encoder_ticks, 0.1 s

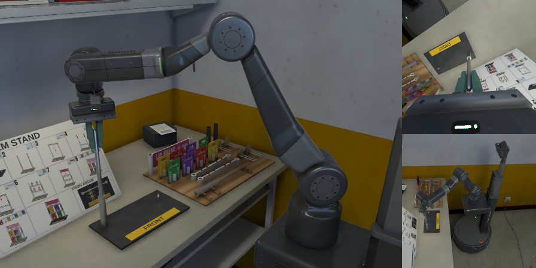R joints -37 41 54 0 86 61, 579 309 282, 0 0 -100, 41 91 0, 11. Torso joints 467. Base. Camera -225 885 708, 56 -73 -38, -79 -61 1
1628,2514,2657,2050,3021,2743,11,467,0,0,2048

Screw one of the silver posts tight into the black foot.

1629,2516,2657,2050,3020,3038,0,467,0,0,2048
